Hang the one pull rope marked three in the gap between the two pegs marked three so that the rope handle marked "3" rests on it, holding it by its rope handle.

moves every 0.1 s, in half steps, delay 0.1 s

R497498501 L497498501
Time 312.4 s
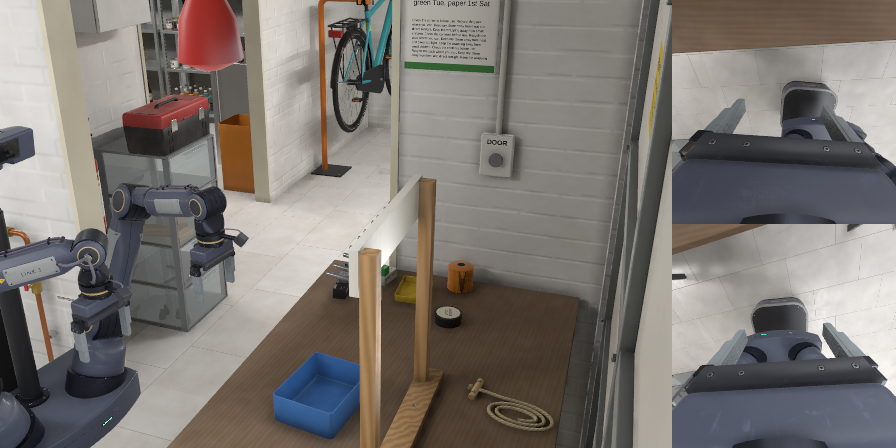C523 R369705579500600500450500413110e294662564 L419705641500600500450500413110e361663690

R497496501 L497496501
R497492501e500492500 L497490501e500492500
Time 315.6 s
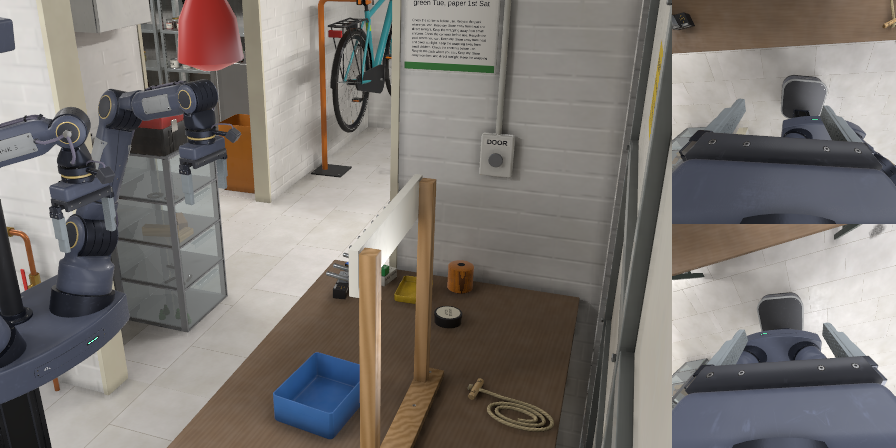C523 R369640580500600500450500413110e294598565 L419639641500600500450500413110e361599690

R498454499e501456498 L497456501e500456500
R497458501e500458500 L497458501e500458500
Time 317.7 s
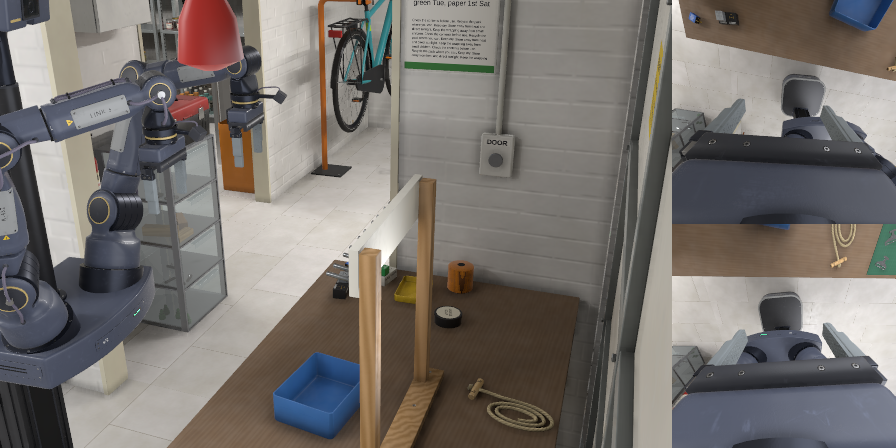C523 R416628598500600500477500403110e354584563 L446628671500600500477500403110e378586704

B558520577
B562521582
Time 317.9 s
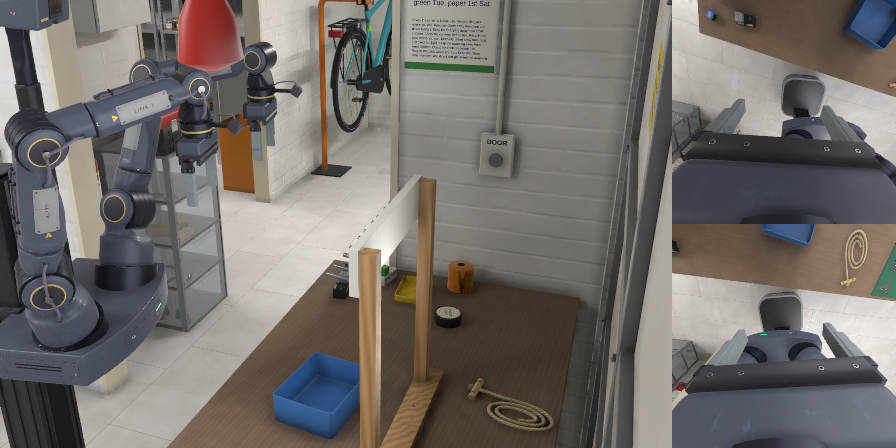C523 R433628609500600500488500401110e374584568 L455628685500600500488500401110e383586710

B563521584
B564522584
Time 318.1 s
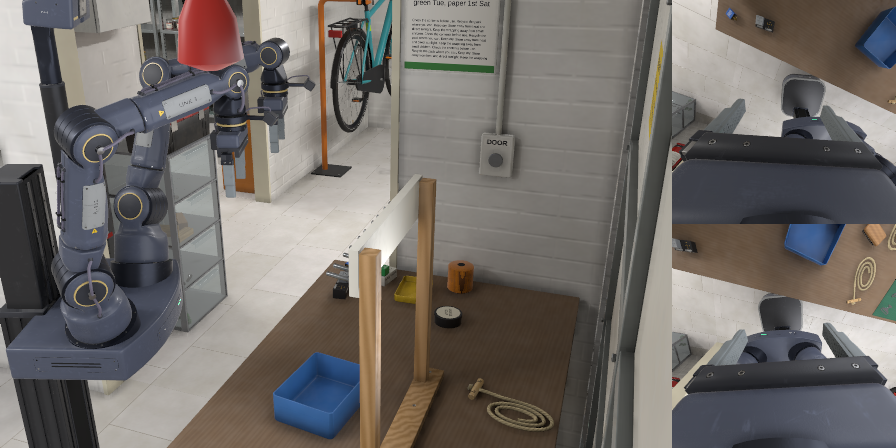C523 R453628627500600500503500400110e396584575 L463628705500600500503500400110e387586717

B566523587
B566523587
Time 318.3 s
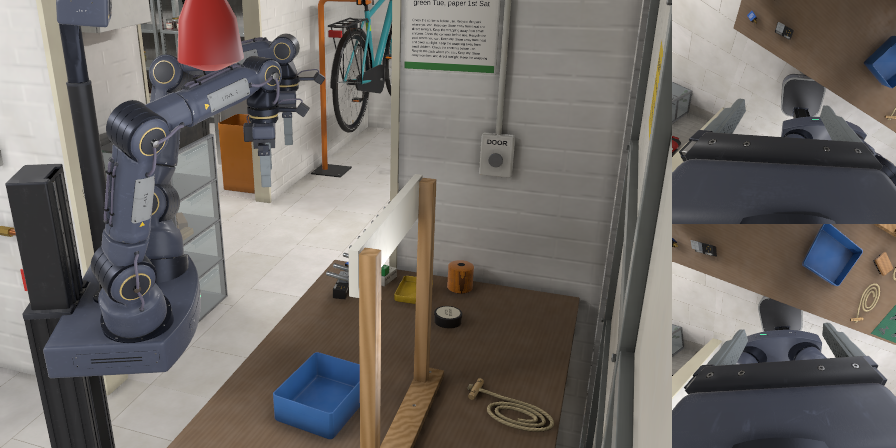C523 R464628639500600500512500401110e417584585 L467628718500600500512500401110e391586725

B566523588
B564522584
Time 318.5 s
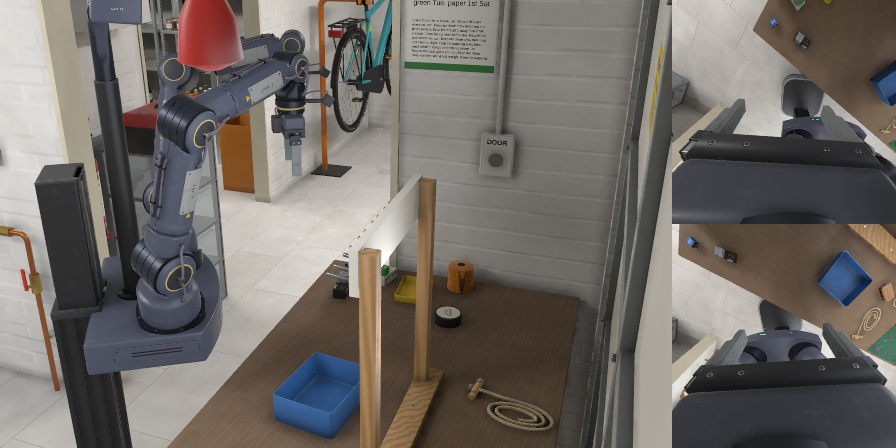C523 R480628663500600500528500404110e438584598 L470628741500600500528500404110e393586733

B562521583
B562521582
